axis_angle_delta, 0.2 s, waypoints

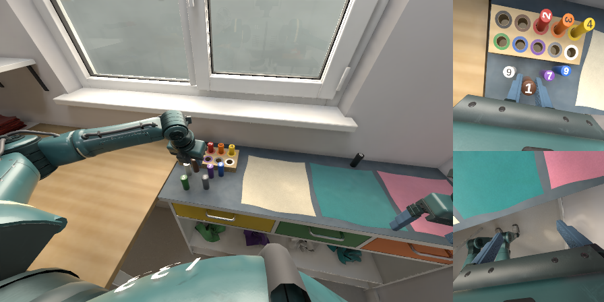R 400 -413 878, 0 0 -100, 0 -100 0, 110. L 480 239 877, 33 0 -94, 0 -100 0, 25. Base. Head 15 42. Camera 110 22 1299, 72 19 -67, 26 -97 0

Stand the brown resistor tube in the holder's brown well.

right position: 0.0 0.0 0.0
left position: 1.0 0.3 3.9; rotation: 0.18 0.05 0.98 0.3; gripper: 2.0
